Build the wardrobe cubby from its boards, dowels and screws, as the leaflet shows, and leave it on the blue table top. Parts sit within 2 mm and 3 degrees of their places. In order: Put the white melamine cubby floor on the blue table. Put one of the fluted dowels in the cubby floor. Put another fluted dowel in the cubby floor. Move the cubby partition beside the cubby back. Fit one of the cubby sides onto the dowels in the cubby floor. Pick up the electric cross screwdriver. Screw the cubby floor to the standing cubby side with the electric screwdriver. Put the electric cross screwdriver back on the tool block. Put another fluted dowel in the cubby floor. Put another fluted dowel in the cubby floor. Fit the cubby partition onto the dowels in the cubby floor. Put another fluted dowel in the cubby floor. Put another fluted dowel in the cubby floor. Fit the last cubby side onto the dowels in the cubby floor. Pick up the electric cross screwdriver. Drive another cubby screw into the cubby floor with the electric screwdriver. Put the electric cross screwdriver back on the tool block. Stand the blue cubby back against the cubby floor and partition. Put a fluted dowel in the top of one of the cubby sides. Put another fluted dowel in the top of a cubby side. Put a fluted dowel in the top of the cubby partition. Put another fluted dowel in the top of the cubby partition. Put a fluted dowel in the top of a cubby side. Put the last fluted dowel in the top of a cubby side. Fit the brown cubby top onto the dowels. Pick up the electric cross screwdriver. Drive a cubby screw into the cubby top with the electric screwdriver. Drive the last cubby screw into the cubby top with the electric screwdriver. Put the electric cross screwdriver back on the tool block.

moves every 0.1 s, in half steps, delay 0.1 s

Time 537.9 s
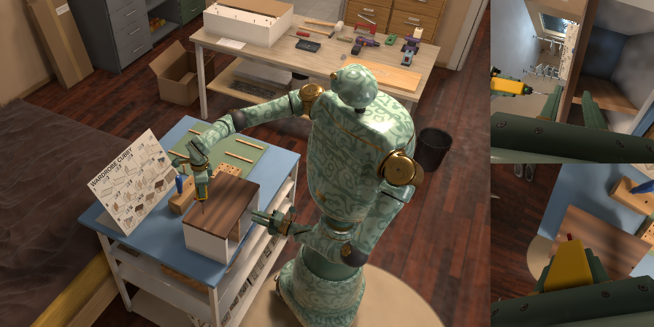C544 R457802531498600499480501598042e490770590 L508849535410502543502600502034e592810462

R471490628
R473488629
R474490631501500498500
R478500631499502497500e520498593
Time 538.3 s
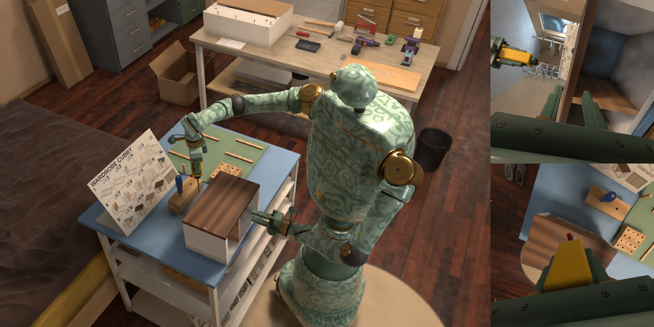C544 R451800559499600499481500598042e489768615 L507849535410502543503600502034e592810462

R493518629
R510536624
R528554615
R538568606501500498500
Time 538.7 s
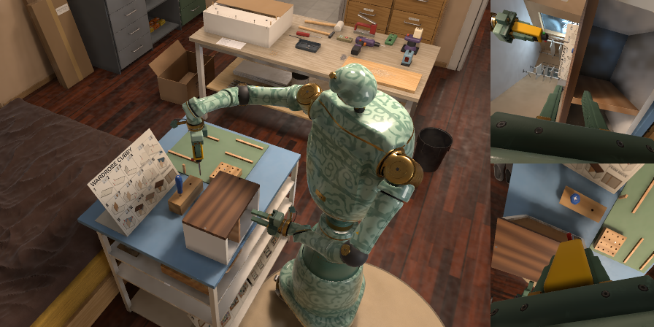C544 R451805587499600498482501598042e497770637 L507849535410502543503600502034e592810462

R544572604501502498500
R545572603
R546572601
R546572599
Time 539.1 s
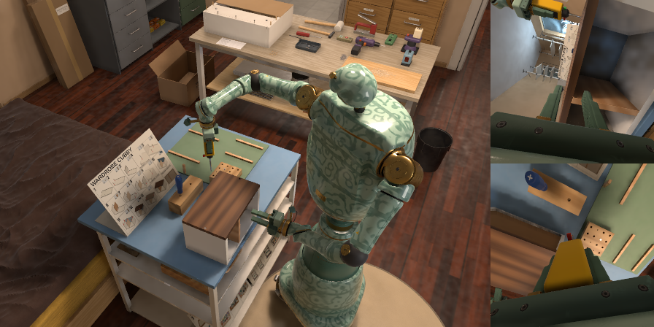C544 R461821610500600499482501598042e512767658 L507849535410502543503600502034e592810462

R546572599498500499500
R544572596
R535568581
R527560561
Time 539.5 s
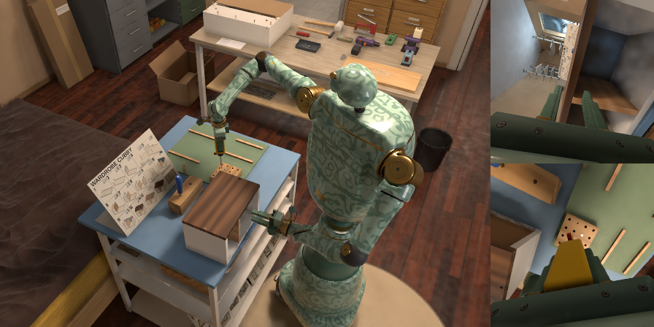C544 R470838630500600498482502598042e521748667 L507849535410502543502600502034e592810462

R516536532
R507510510
hold
hold
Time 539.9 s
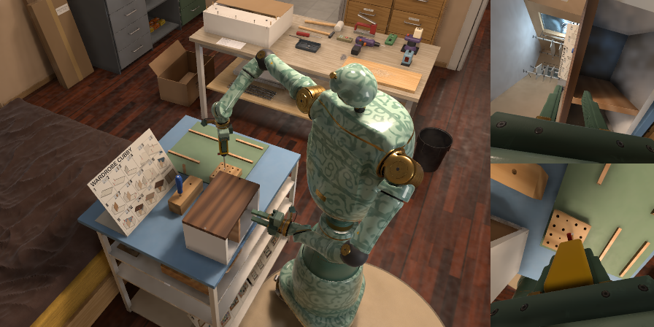C544 R473844636499600498483502598042e521746667 L507849535410502543503600502034e592810462

hold
R500496500
R500490500
R497488496
R497490496
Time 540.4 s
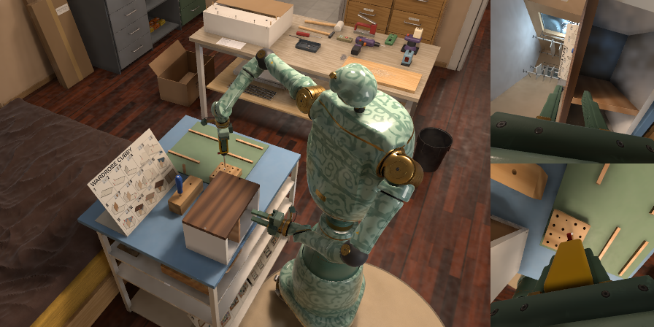C544 R473843637500600498483502598042e522745667 L507849535410502543503600502034e592810462

R496494498
hold
hold
hold
R501506498
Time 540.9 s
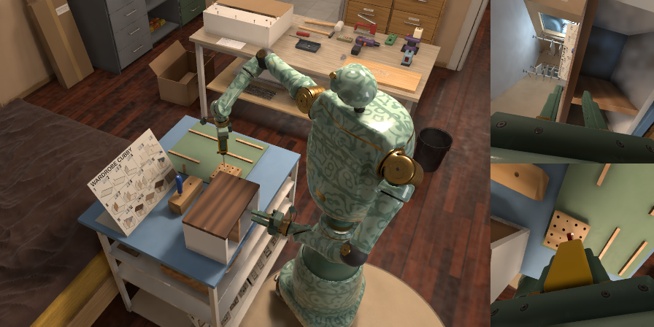C544 R472842636500600498483502598042e522745667 L507849535410502543503600502034e592810462

R500512500
R500514500
R500512500
R500508500
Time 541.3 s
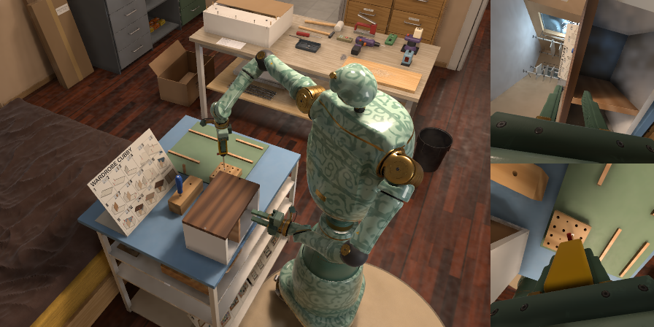C544 R472844636500600498483502598042e521747667 L507849535410502543503600502034e592810462

R502510501
hold
hold
R500506500
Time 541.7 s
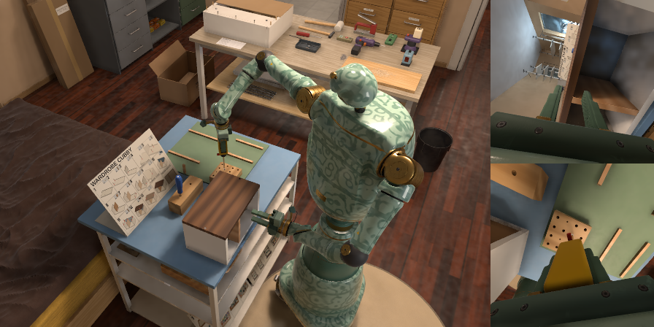C544 R472845636500600498483502598042e521747667 L508849535410502543502600502034e592810462

hold
hold
R502502501
R502498501
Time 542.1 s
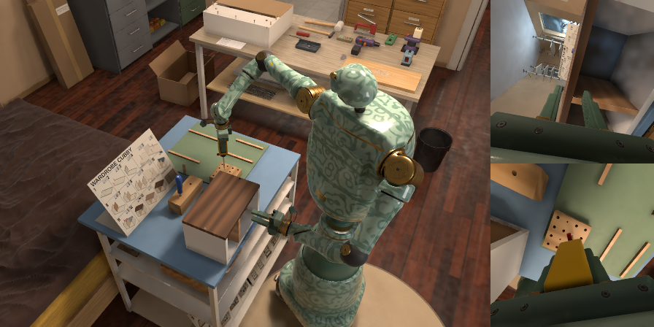C544 R472845636500600498483502598042e521747667 L508849535410502543502600502034e592810462

R500494500
R500490500
R501484498
R501476498
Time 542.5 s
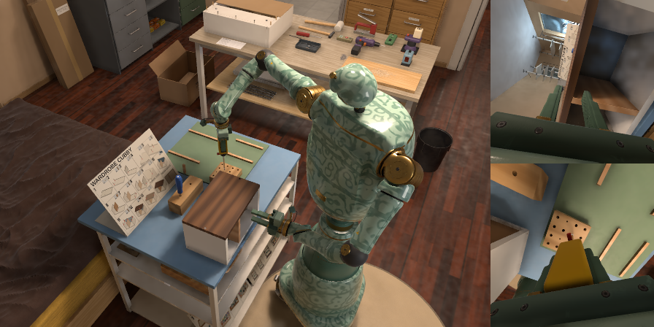C544 R472843636500600498483502598042e521746667 L507849535410502543503600502034e592810462

R500464500
R500454500e515468505
R508454502
R514462502
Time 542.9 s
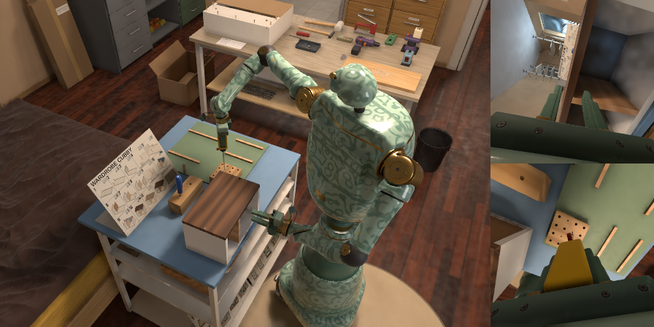C544 R472833636499600498483502598042e524739668 L507850535410502543503600502034e592810462

R511478501
hold
hold
hold
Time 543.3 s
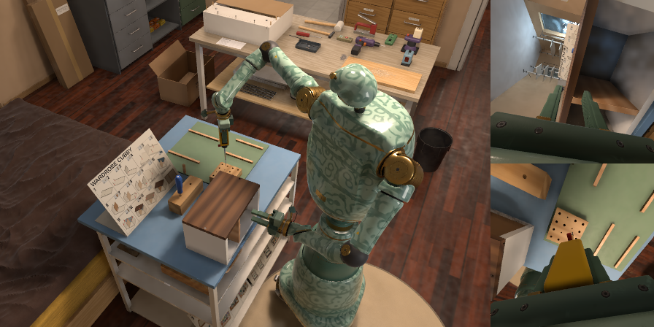C544 R474831636500600498483502598042e525737668 L507849535410502543503600502034e592810462

R508462482500492500500
R517426459500480500500
R524422443500472500500
R529434434500468500500
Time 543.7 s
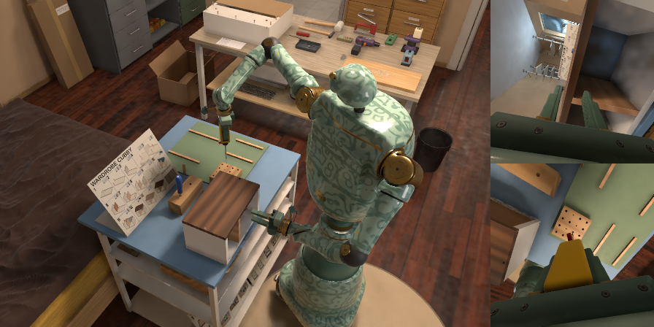C544 R476820631499600498473501596042e527732668 L507849535410502543502600502034e592810462

R528440431500464500500
R528440431500464500500
R529438429499464502500
R529438429499464502500
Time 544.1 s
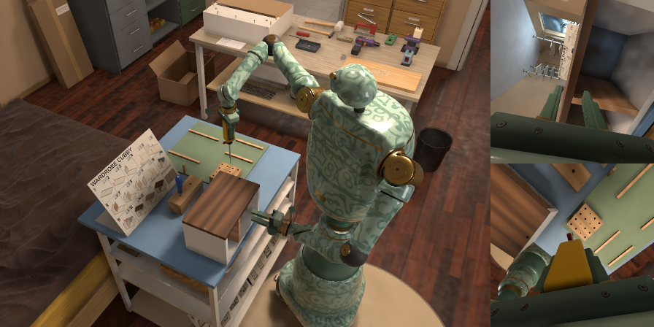C544 R482807616499600499448500586042e528729667 L507849535410502543503600502034e592810462

R529438429500466500500
R529440428498466499500e476490480
R529442429497464501500e478474472
R528444431497464501500e479458464
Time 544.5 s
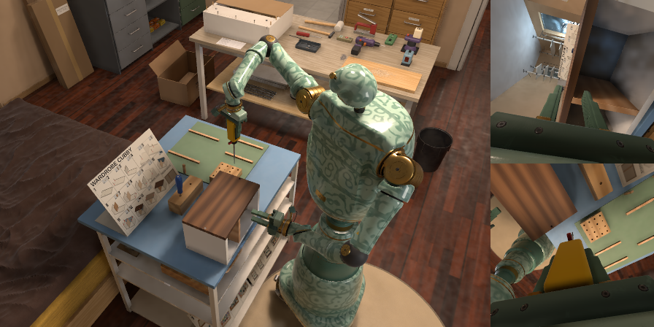C544 R488793600498600498428500569042e524728665 L507849535410502543503600502034e592810462

R528466436498468499500
R524494445500472500500
R514520465497482501500
R508536484497492501500
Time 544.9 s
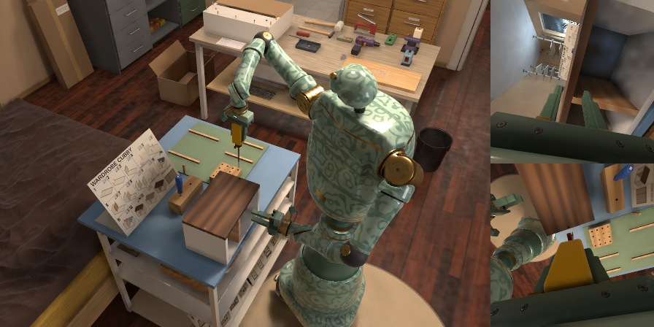C544 R493788588498600499414499551042e518720656 L507849535410502543502600502034e592810462

R504542495
R504540497
R504526497
hold
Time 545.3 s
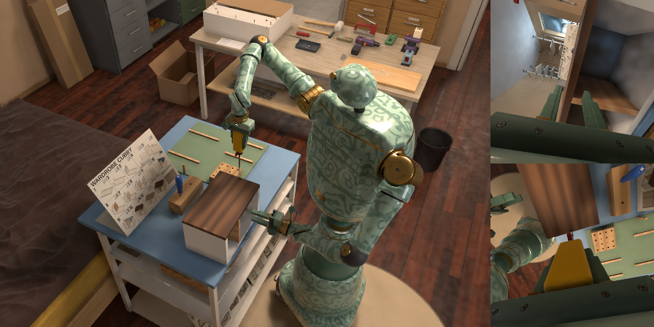C544 R494796586498600498413500549042e515723655 L507849535410502543503600502034e592810462

R502500501
hold
hold
hold
R502506496
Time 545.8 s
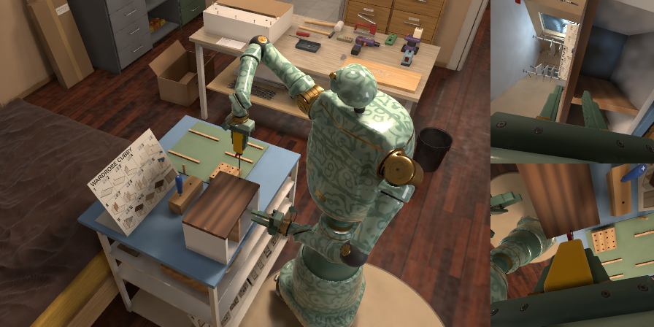C544 R494797586498600497413500549042e514724655 L507849535410502543503600502034e592810462

R503510495
R502512492
R502510492
R502510496
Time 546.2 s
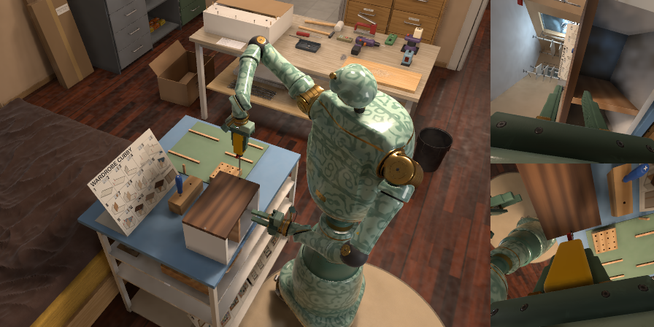C544 R494798585498600498413499549042e513723653 L507849535410502543503600502034e592810462

R503510499
R502512501
R502514501
hold
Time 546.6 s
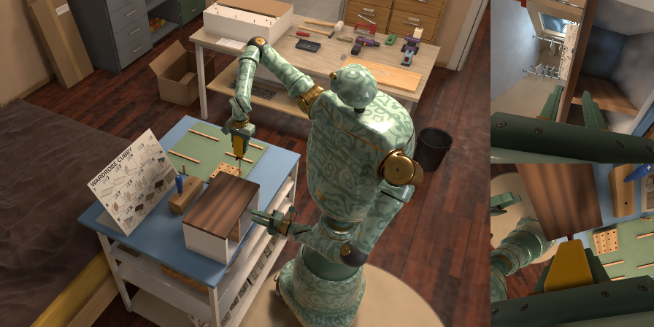C544 R494801585498600497413500549042e512724653 L507849535410502543503600502034e592810462

R501502498
hold
hold
R500506500
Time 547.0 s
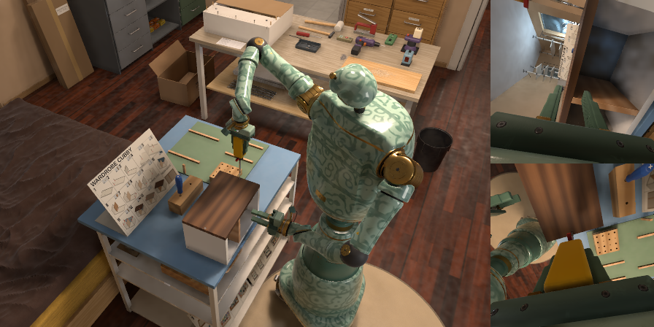C544 R494802585498600497413500549042e512724652 L507849535410502543503600502034e592810462

R500512500
R502514501
R503514499
R503514499
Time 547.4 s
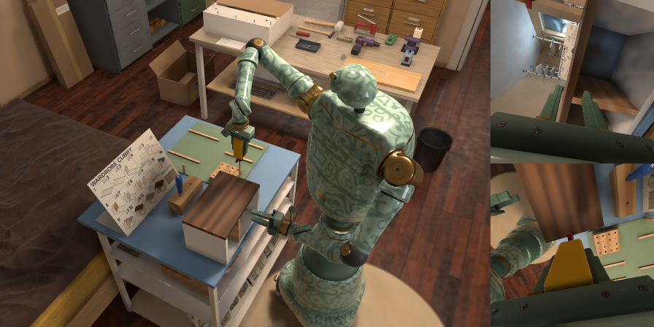C544 R494804585498600497413500549042e511725652 L507849535410502543503600502034e592810462

R500514500500498500500
hold
hold
hold
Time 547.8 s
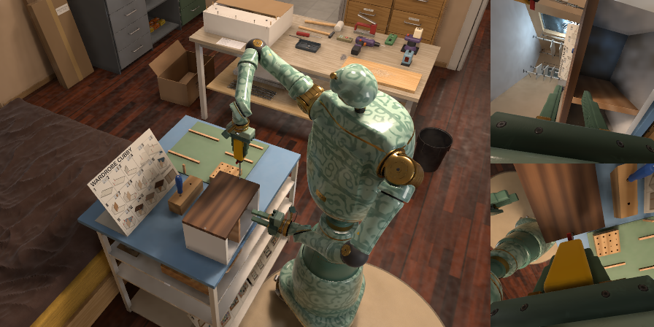C544 R494805585498600497412499548042e511726652 L508849535410501543502600502034e592810462

R502512501
R502516501
R502522501
R501524503
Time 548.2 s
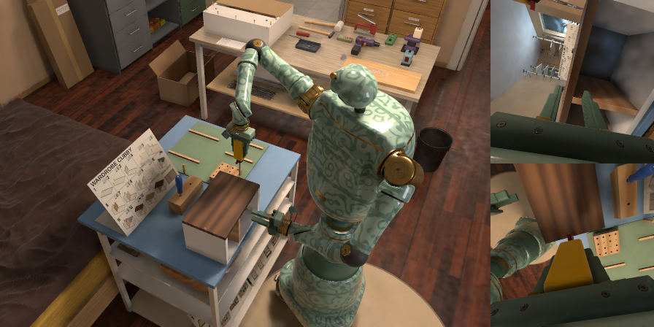C544 R494805584497600497412499548042e510726652 L508849535410501543502600502034e592810462

R501526503
R499526502
R499528502
hold
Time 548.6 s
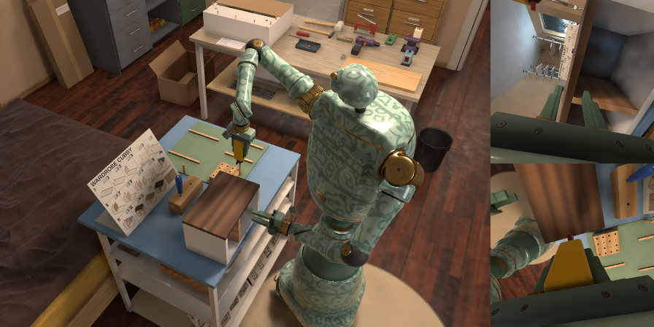C544 R494806584497600498412498548042e510725651 L508849535410501543502600502034e592810462

hold
hold
R501526503
R501528503
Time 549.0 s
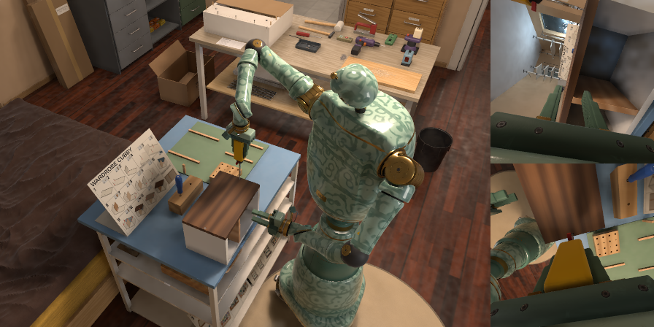C544 R494806584497600498412499548042e510725651 L508849535410501543502600502034e592811462

hold
hold
hold
R499526502
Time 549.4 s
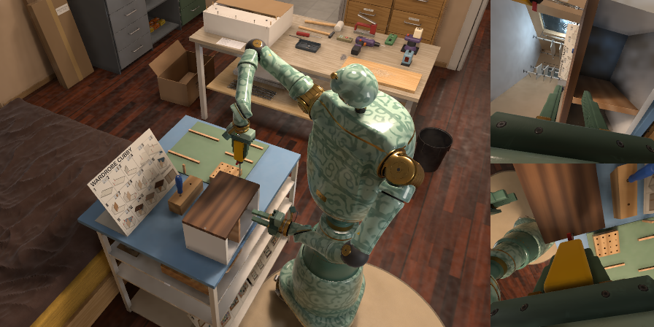C544 R494807584497600498412498548042e510726651 L508849535410501543502600502034e592810462

R499526502
R499528502
hold
hold
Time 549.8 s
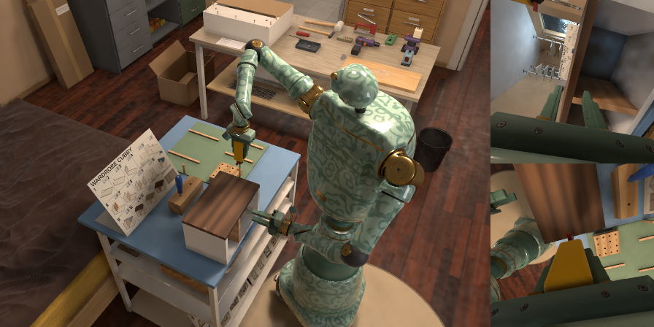C544 R494807584497600498412498547042e510726651 L508849535410501543502600502034e592810462

hold
R501528503
hold
hold
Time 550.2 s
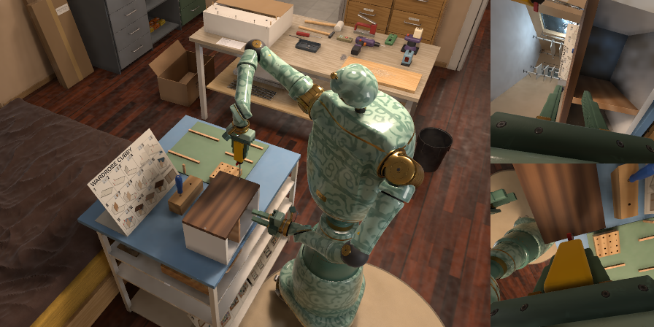C544 R494807584497600498412499547042e509726651 L508849535410501543502600502034e592810462

R499528502
hold
R499528502
hold
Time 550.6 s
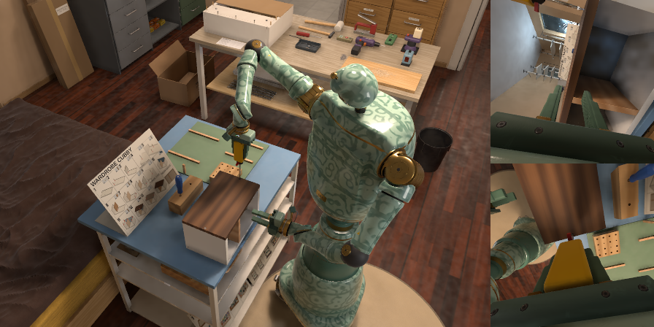C544 R494808584497600498412498547042e509726651 L508849535410501543502600502034e592810462

hold
hold
R499528502
hold
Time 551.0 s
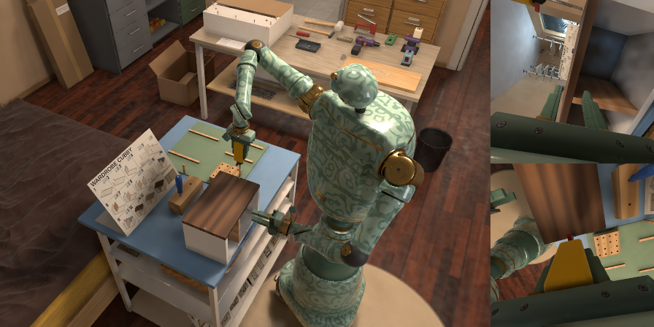C544 R494808584497600498412499547042e509726651 L508849535410501543502600502034e592810462

hold
R499528502
hold
hold
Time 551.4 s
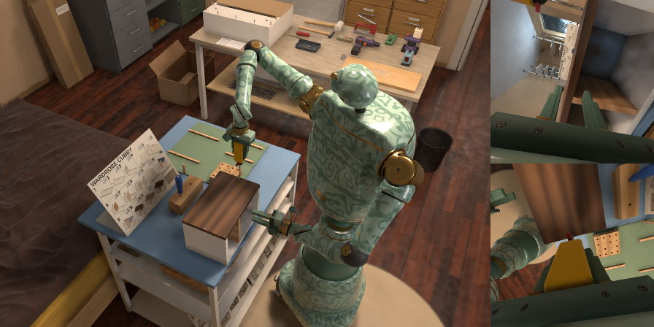C544 R494808584497600498412499547042e509726650 L508849535410501543502600502034e592810462

R501528503
hold
hold
R499528502
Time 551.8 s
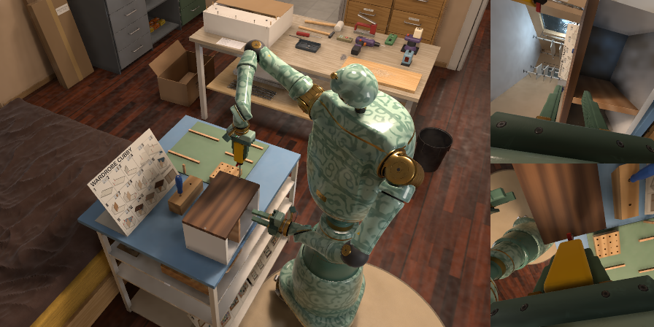C544 R494809584497600498412498547042e509726650 L508849535410501543502600502034e592810462

hold
R499528502
hold
hold
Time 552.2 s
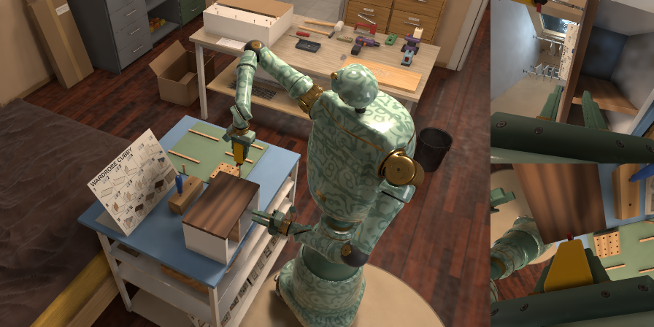C544 R494809584497600498412498547042e509726650 L508849535410501543502600502034e592810462

R499528502
hold
R499528502
hold
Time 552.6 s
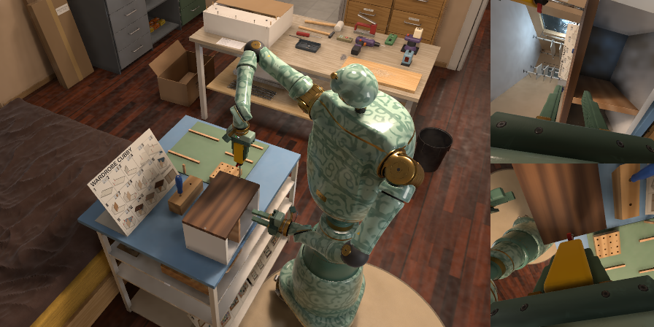C544 R494809584497600498412498547042e509726650 L508849535410501543502600502034e592810462

hold
R501528503
hold
R499528502
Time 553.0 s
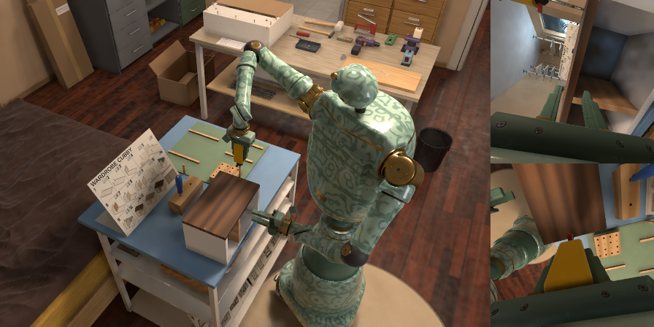C544 R494810584497600498412498547042e509727650 L508849535410501543502600502034e592810462

hold
R499528502
hold
hold
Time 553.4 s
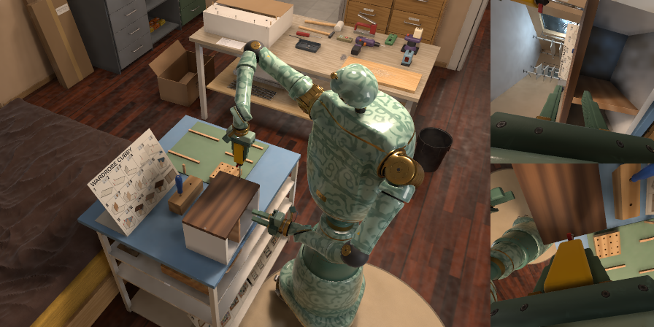C544 R494810584497600498412498547042e508727650 L508849535410501543502600502034e592810462

hold
hold
R499528502
hold
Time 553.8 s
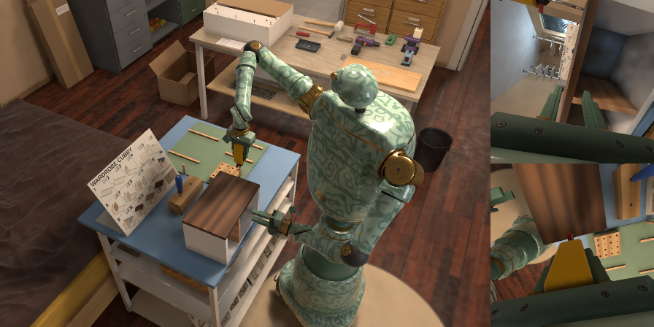C544 R494810584497600498411498546042e508727650 L508849535410501543502600502034e592810462

hold
R499528502
hold
R499528502
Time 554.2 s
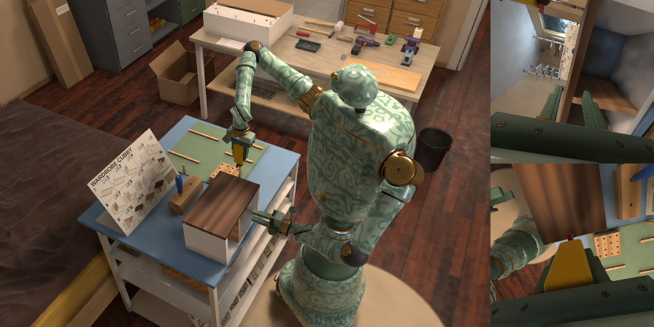C544 R494810584497600498411498546042e508727650 L508849535410501543502600502034e592810462

hold
R499528502
hold
hold
R500508504
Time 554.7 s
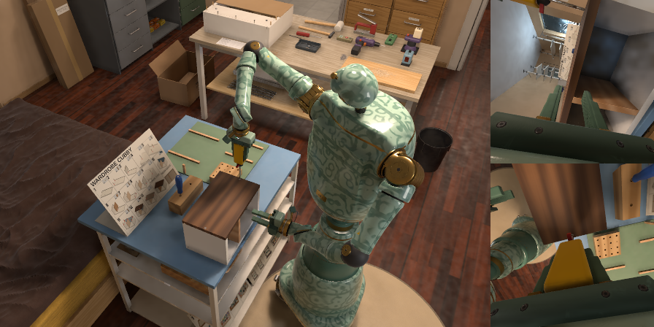C544 R494811584497600498411498546042e508727649 L508849535410501543502600502034e592810462

R499486506
R500460504
R498446508500504500500
R477458535503520495500
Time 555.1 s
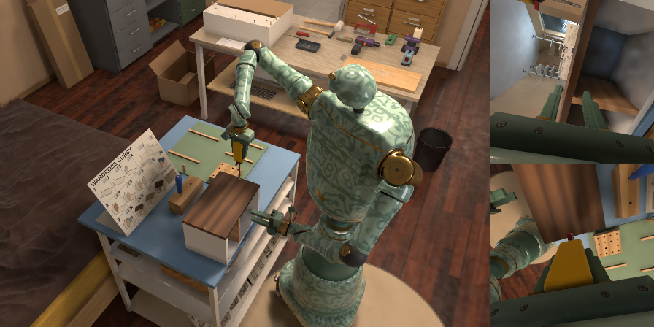C544 R494806585498600497413500549042e511726652 L507849535410502543503600502034e592811462

R450480569501536487500
R436498585497540488500
R436510585496540489500
R436520580496542494500
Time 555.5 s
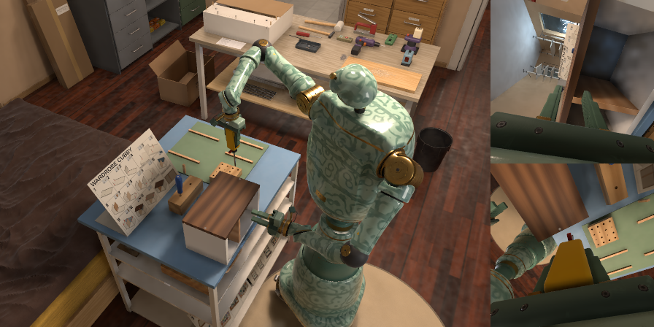C544 R485801598505600495426507567042e518732662 L507849535410502543503600502034e592810462

R434528575495542497500
R429538571493542501500
R427548567491542505500
R425554557492544507500
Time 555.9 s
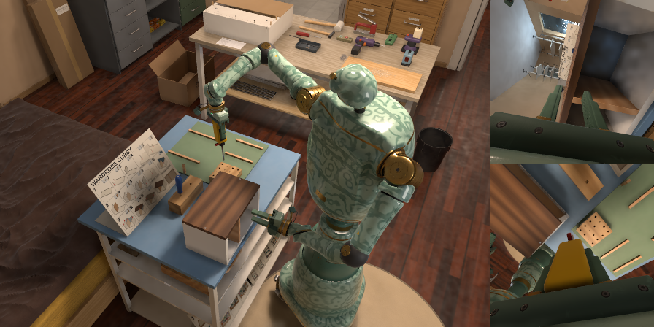C544 R470807614506599488451514586042e521738666 L508849535410502543503600502034e592810462

R424554548493544510500
R427554534498544510500
R429552520499546511500
R435548503502546510500
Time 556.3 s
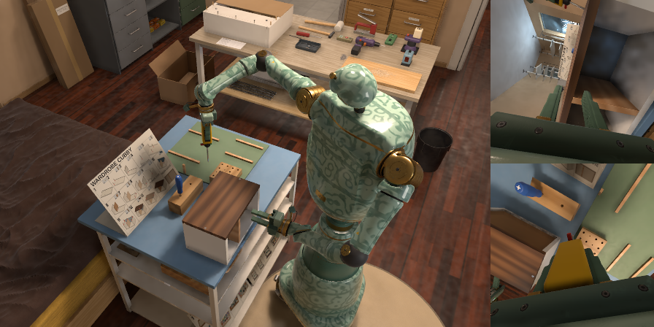C544 R453819625496598482481517597042e519749666 L507849535410502543503600502034e592810462

R441540485506546505500
R449528467510546502500
R455518450510544498500
R466510440510542493500
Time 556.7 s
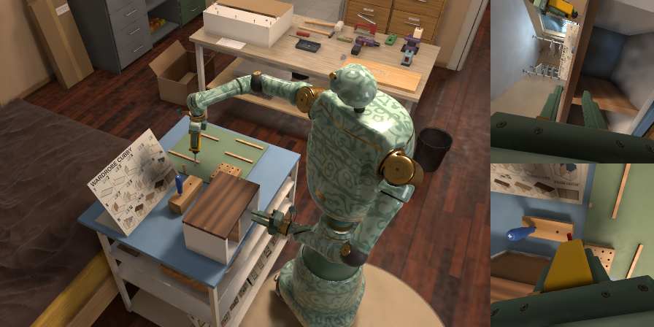C544 R440828623488599489515513598042e513772658 L507849535410502543503600502034e592810462

R476504434509538491500
R485500433508532488500
R490500440505524489500
R495500464503514495500
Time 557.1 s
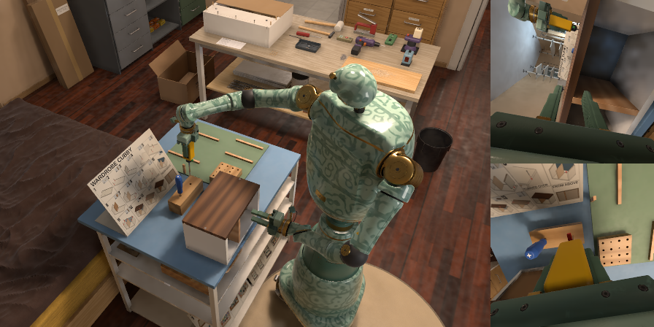C544 R435830610495600498543504590042e503780642 L507849535410502543503600502034e592810462

R499498488
hold
hold
hold
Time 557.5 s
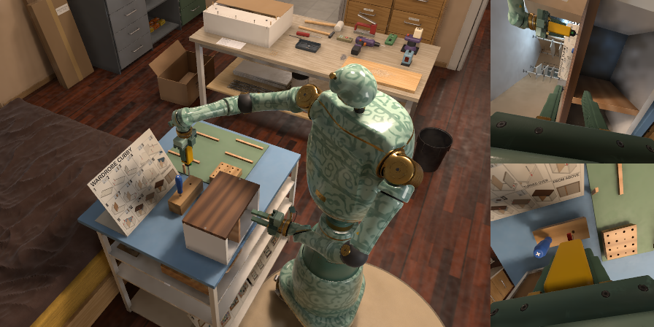C544 R434830605497600499549502587042e501781637 L507849535410502543503600502034e592810462

hold
R502516501
R503532504
R501534503
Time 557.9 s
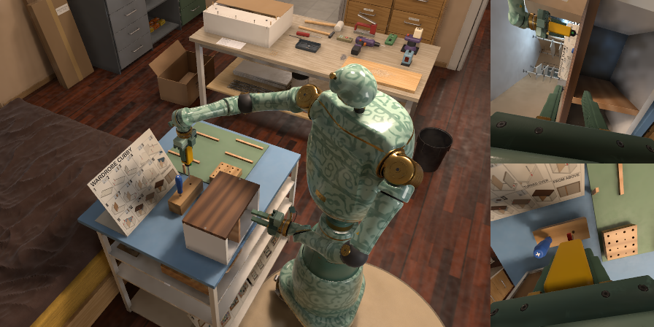C544 R434831605497600499548502587042e501782637 L507849535410502543503600502034e592810462

R501528503
R500520500
R501516498
R502514501
